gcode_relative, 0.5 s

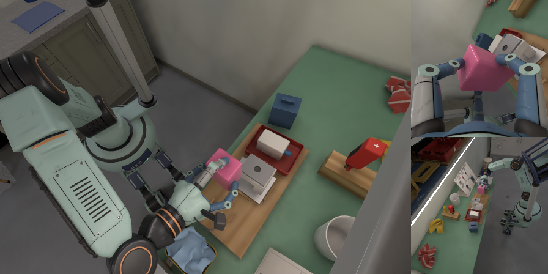R 441 189 257, -15 93 -34, 5 -34 -94, 68, tips 0 -38 145, 39 18 146, -40 19 146. Base. Camera 576 101 722, -44 22 -87, 63 77 -12

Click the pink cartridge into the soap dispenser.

G91 G1 X30.5 Y78.0 Z-4.6 A0.0 B0.5 C1.4 S53.2
M100 (index) -0.3 1.1 0.0
